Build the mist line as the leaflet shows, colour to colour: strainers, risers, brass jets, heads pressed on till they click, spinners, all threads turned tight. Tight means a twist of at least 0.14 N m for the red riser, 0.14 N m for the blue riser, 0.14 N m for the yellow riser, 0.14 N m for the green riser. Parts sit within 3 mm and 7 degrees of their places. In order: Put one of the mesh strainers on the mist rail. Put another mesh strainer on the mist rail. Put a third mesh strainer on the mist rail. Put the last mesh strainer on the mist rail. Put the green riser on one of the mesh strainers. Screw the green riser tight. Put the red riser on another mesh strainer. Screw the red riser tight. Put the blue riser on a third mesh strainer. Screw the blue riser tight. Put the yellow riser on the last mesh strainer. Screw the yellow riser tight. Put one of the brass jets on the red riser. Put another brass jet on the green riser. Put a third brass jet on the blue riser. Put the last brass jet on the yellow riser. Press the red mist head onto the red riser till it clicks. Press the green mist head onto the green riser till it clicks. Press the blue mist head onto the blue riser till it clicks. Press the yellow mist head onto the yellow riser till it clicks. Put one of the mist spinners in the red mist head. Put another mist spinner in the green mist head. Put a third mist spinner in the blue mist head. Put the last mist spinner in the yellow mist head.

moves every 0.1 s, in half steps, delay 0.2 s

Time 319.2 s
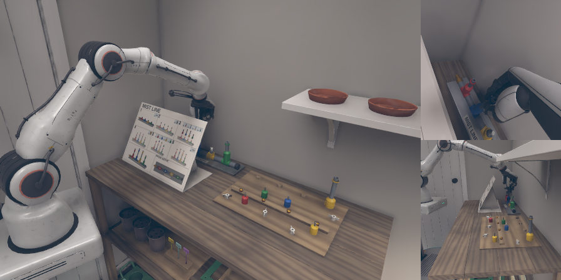C524 R489626545499600500513500599009t522551677i534581678m509580678r486557594l470556585e427530435

R498498498500504500500t501510497i499498499m500497498r500501497l500500498
R498498498500504498500t502516495i499496498m499494497r500500496l501500496
R498498498500504498500t502516495i499494498m499493497r500500496l501501496
R500498498500508500500i499494498r500500496l501501496
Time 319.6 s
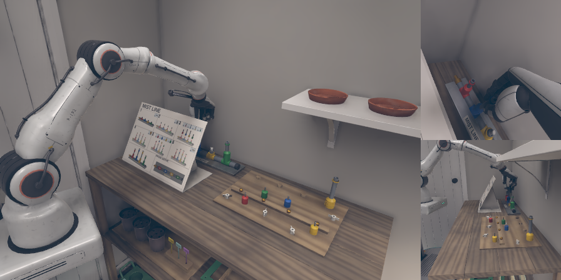C524 R488626545499600500516500599007t521551677i534580678m509580678r486557593l470556584e426530435

R500498500500522500500r500500496l501501496
R498498498500536500500r500501496
R498498498500542500500r500501496l500501497
R498498500500542498500r500501496l500501497
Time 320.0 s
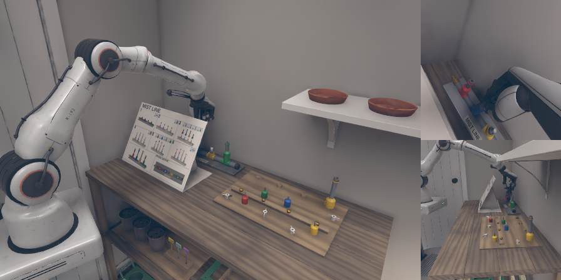C524 R488626545499600500525501597005t521553676i534579678m508578677r486557587l470557578e424529435

R498498500500538498500
R498498500500536498500r499501497l500501497
R500498500498538498500
R500498500498540500500r500502498l500501498
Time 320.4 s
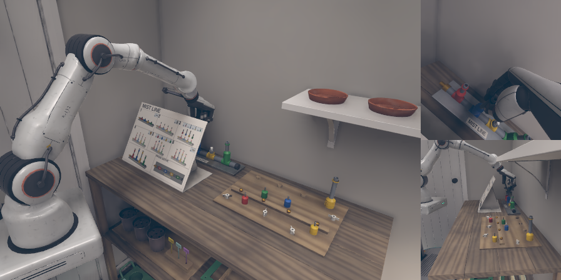C524 R488626545499600500553500585005t520553676i534579678m508578677r486558583l470558575e420526434

R500498500498544500500
R498500500498548498500
R500498500498560498500t504515495r499502499
R500498500498572498500
